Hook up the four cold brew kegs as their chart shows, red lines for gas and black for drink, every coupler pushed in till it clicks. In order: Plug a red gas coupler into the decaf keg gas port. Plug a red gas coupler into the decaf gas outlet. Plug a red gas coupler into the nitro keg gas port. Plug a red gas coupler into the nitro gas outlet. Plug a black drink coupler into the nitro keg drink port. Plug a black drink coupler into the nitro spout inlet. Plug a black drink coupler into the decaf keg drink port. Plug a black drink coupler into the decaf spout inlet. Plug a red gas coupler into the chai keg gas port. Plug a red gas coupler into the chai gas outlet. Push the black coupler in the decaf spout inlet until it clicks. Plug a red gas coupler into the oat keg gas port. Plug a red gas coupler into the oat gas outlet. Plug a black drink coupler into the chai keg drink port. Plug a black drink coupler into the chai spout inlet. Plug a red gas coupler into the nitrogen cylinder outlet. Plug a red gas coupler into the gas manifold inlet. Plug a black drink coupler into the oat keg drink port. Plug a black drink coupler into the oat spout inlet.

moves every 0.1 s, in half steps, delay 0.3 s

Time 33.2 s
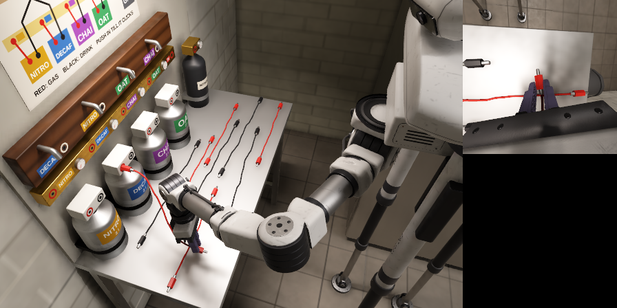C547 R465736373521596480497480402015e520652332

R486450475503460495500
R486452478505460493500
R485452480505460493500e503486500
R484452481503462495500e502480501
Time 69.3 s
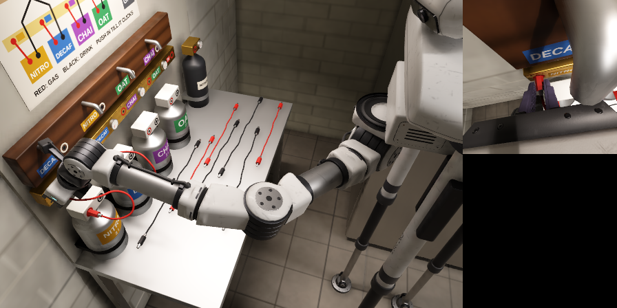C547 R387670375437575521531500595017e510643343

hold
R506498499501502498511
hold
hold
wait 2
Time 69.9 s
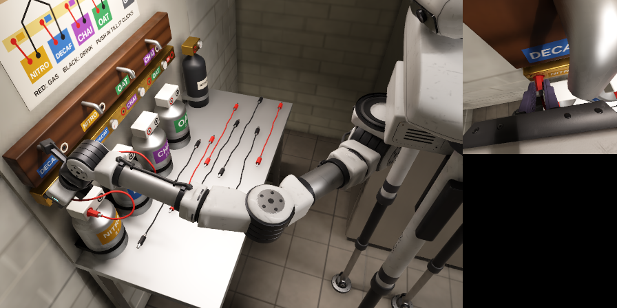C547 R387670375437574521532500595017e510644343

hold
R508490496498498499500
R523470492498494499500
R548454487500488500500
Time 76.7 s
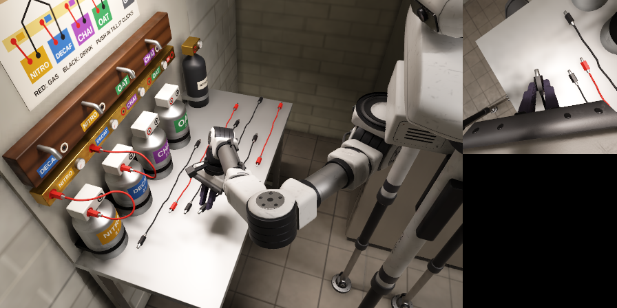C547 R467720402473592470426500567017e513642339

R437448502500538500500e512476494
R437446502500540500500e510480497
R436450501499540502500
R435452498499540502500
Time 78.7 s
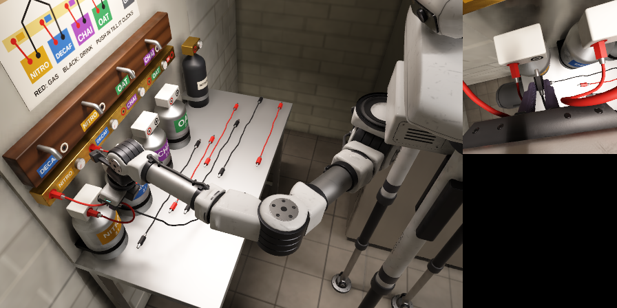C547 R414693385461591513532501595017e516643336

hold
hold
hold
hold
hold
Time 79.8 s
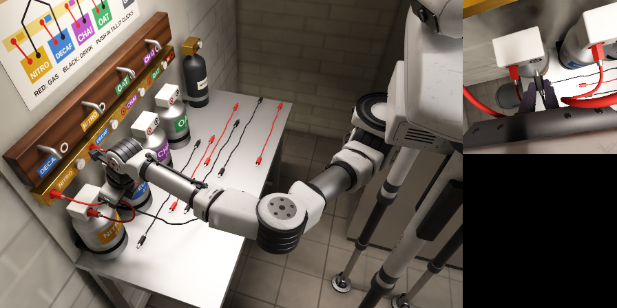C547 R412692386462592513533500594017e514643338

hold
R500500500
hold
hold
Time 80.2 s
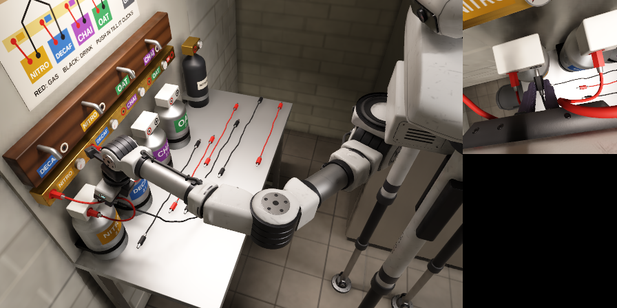C547 R410692387462592513533501594017e513643339

R496500502
R489500505
R483502507
R478502507
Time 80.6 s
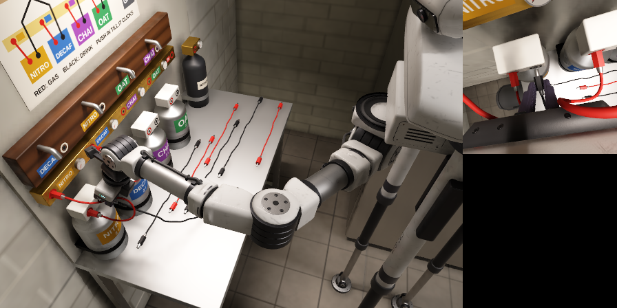C547 R410692387462592513533501594017e513643339

R478500507
R478500507
R481500506
R481500506
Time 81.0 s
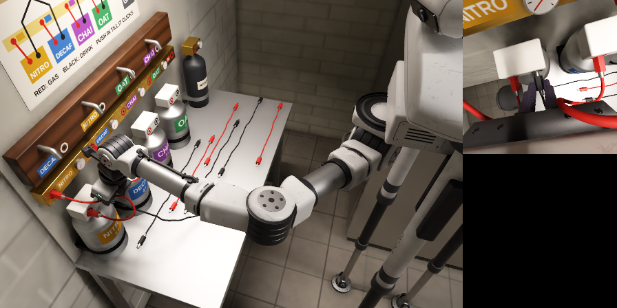C547 R407693388463592513534500594017e510644343

hold
hold
R496500502e506492495
R506500499
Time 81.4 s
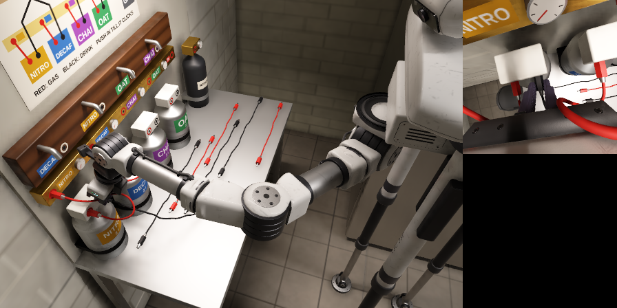C547 R406693388464592512533500594017e509644344

hold
hold
R506498499
hold
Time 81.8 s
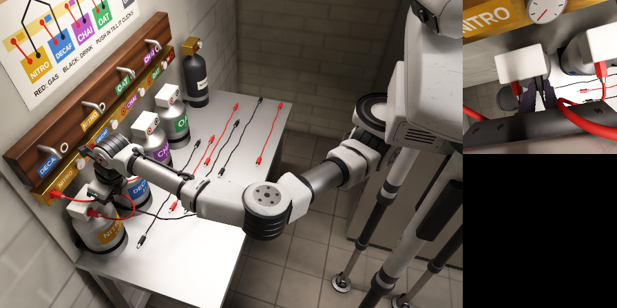C547 R406693388462592513533501594017e510643343

hold
R506498499501500498511
hold
hold
hold
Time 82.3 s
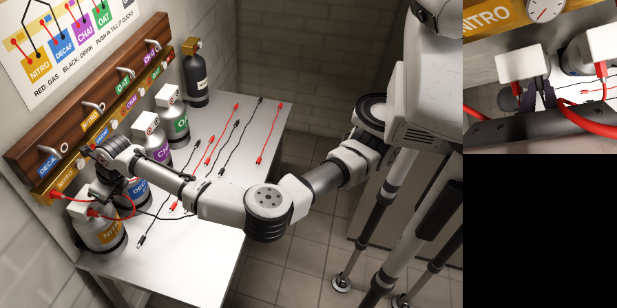C547 R406693388461591513533501594017e510643343

hold
hold
R506490499498504499500
R516468494500510500500
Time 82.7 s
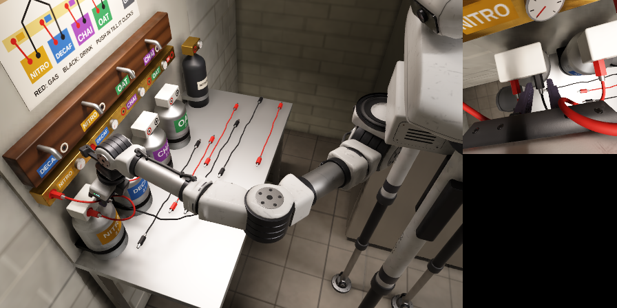C547 R407692388462592513533500594028e510643342

R533452491500516500500
R549448493500524500500
R562462499500532500500
R570486505500536500500e542498458
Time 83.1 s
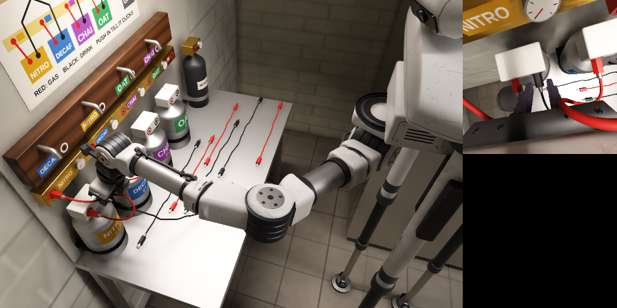C547 R409689388463592515537500593028e513641340

R576508510500538497500e544508458
R578516514500540497500e543518459
R577520515501540498500e541522463
R576520514501540498500
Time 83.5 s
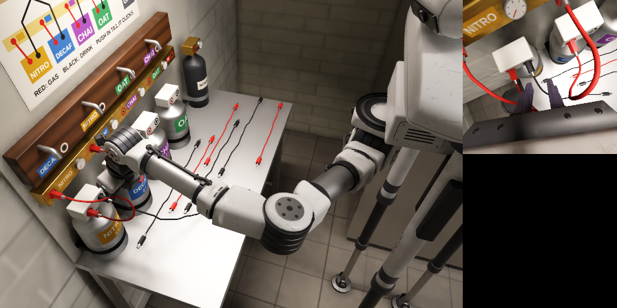C547 R421683388466591522556501583028e521641332

R576520517501540498500
R573520522500540500500
R570522525500540500500
R568524528500538497500
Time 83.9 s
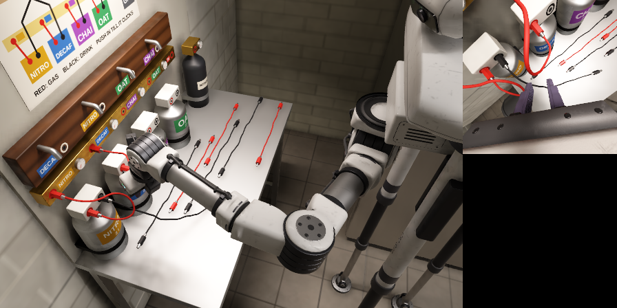C547 R437686391474592531577500564028e529645325

R567524533500538497500e515522489
R564526538501540498500e509516494
R563528539500540500500
R559530541500540500500
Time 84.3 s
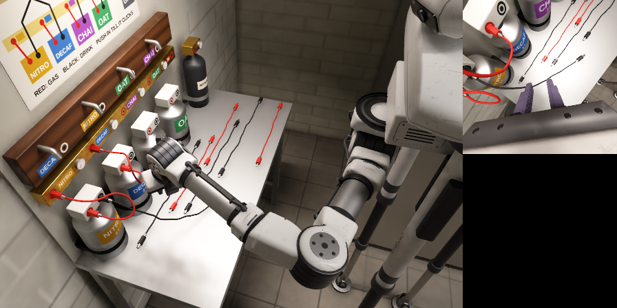C547 R451691396483592536591501541028e533651322

R553532542501540498500
R549538542500540497500
R542544542498538499500
R536550540500538500500e480524515
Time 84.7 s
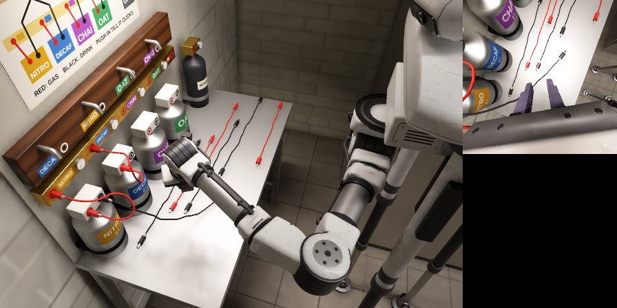C547 R463696404493591540599501515028e533655321

R532556537501540498500
R526558536500540500500
R520564534500538500500
R514568532500538500500
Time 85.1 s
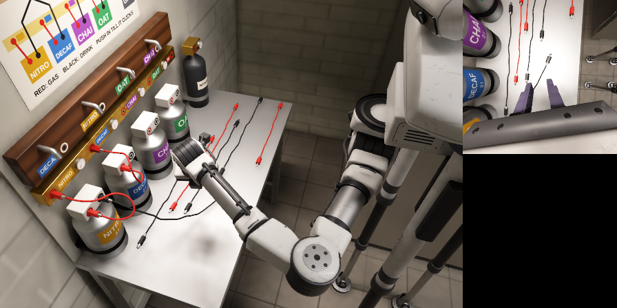C547 R471705412505591540599500488028e529661324

R513572531500538500500e469532530
R511572530500540500500e468528531
R509568529500538500500
R509560526500532500500
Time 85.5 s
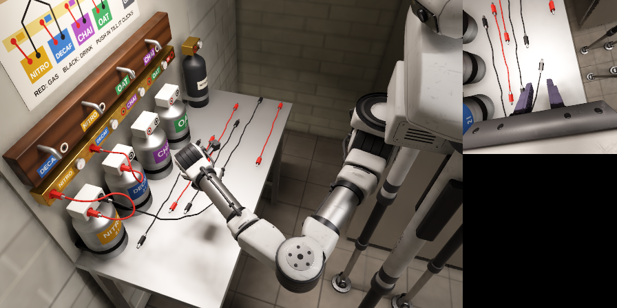C547 R475718419515591538592500461028e524669329

R507542517500522500500
R504522508500512500500
hold
hold
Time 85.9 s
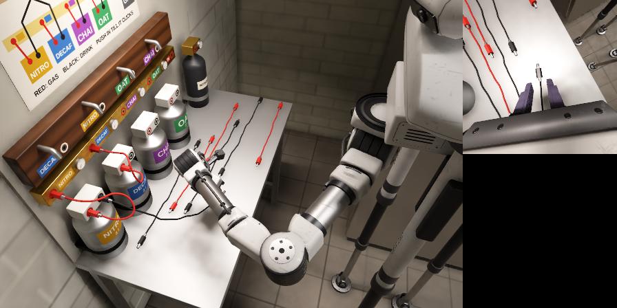C547 R477731424524591533580500440028e519674335

hold
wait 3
R501520506500498500500
R504540512500496500500
R507554517e499522509
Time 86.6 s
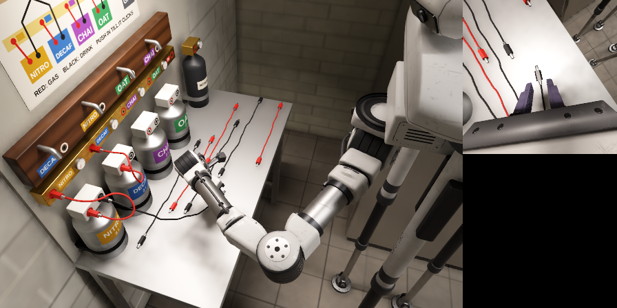C547 R477733425525591532578500438028e518675336

R508552516500496500500
R508546513
R508534510
R505518506
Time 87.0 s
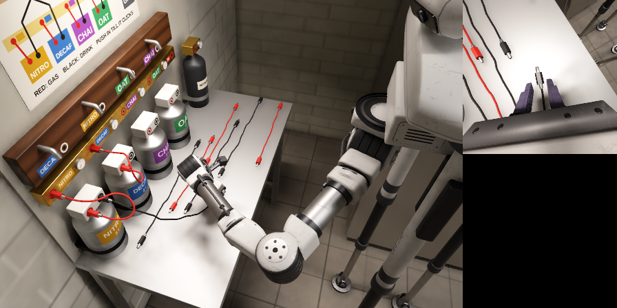C547 R478742427525591533579500439028e518679337

R502506504
hold
R500500500500500500472
hold
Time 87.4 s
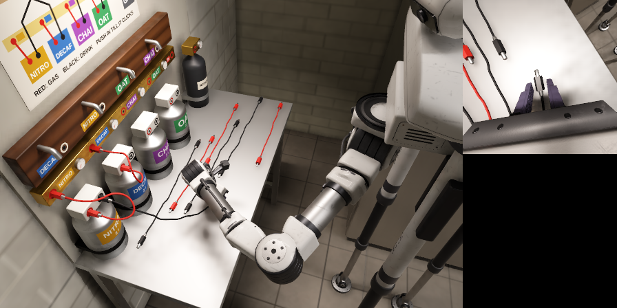C547 R479747429524591533580500440028e518681338

hold
hold
hold
hold
hold
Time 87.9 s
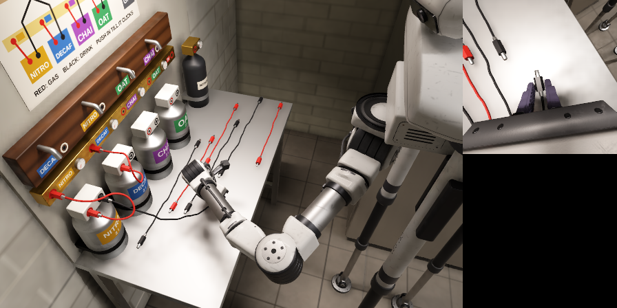C547 R479747429524591533580500440017e518681338

hold
R497474498500496500500
R493446493500490500500
R486422485500480500500e508462479
R482414480500474500500e510454475
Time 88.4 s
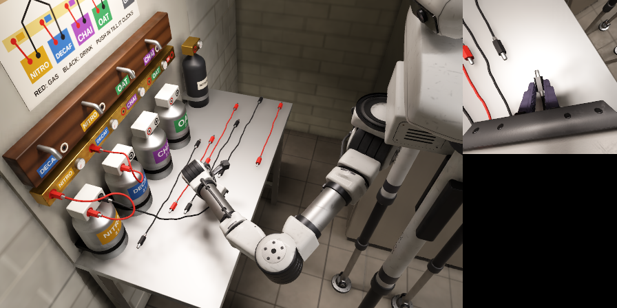C547 R479745429524591533580500441017e518681338

R476412478500468500500e514454473
R472414478500464500500e516460474
R470418476500460500500e517462475
R470418476500460500500e514460480
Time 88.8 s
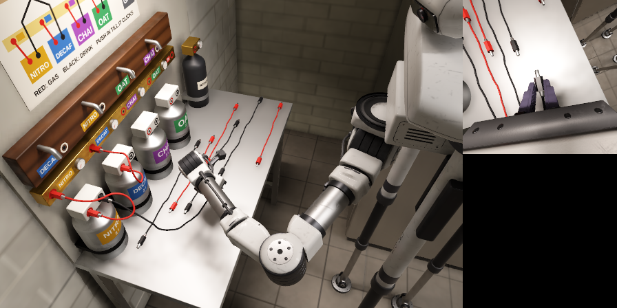C547 R476729425518591536589500455017e520673333

R470418476500460500500e513456482
R468418475500460500500e515456482
R469418478502460501500e511452488
R467418481502460501500e510452490
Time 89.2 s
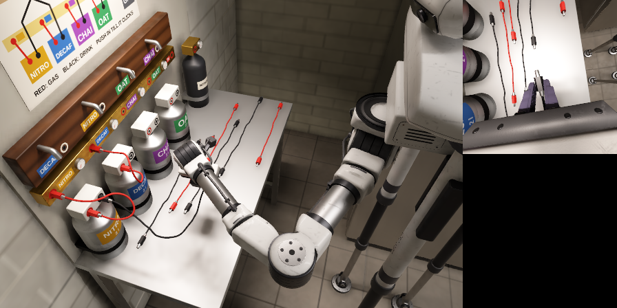C547 R470712421508592539598500481017e523664329

R466422489500460500500
R463420493500460500500
R462422502500460500500e491444509
R461422510502460501500e487442515
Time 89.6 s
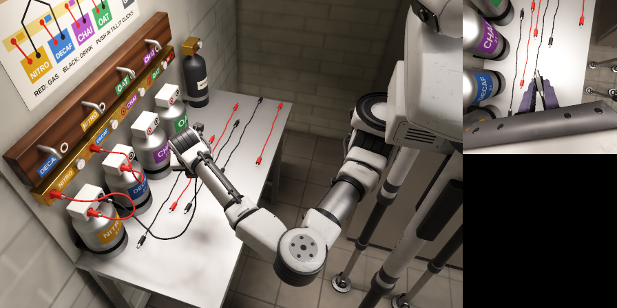C547 R463696417496591540600500509017e525655327

R460422516502460501500e481440523
R457424519500462500500e480436528
R457424523500462500500
R456426525500460500500
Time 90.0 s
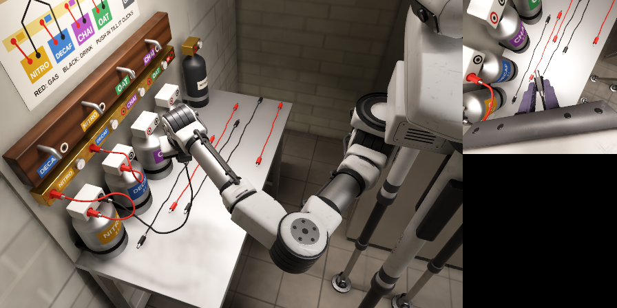C547 R456680418485591538593500536017e523644330

R454428527502460501500
R451434524500460503500e478440545
R447440524499460502500e477442550
R439448523499460502500
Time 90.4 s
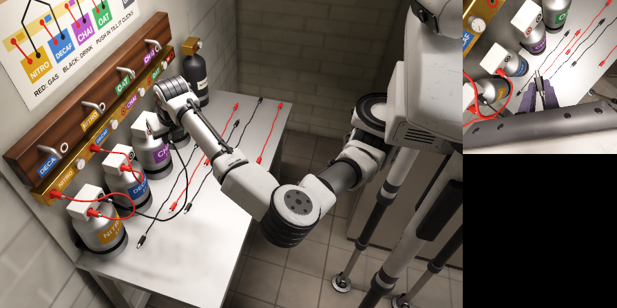C547 R447665423476591533580500560017e518632337

R432458523502460501500e460482560
R426470519502460501500e458494563
R420480517500460500500
R418486516499462502500e459498572
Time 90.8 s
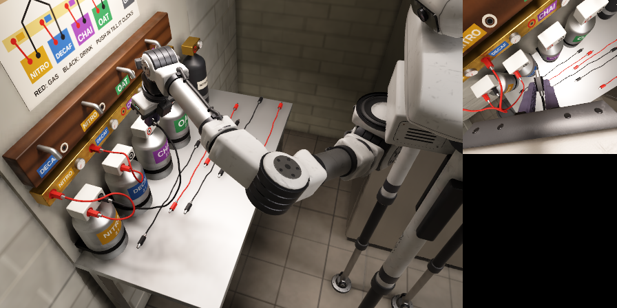C547 R435655428468591524561500579017e512623348

R428490515499468502500e461510566
R441496510499474502500
R465498505499484502500
hold
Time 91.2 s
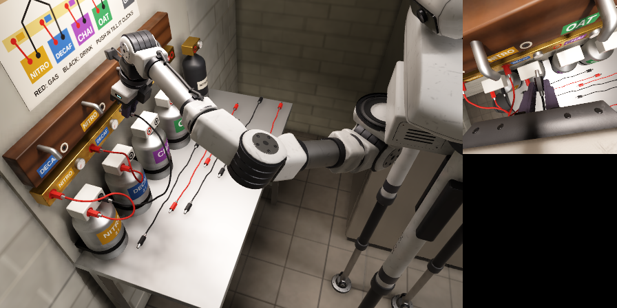C547 R420651431463592516539500592017e504623362

hold
hold
R500500500
hold
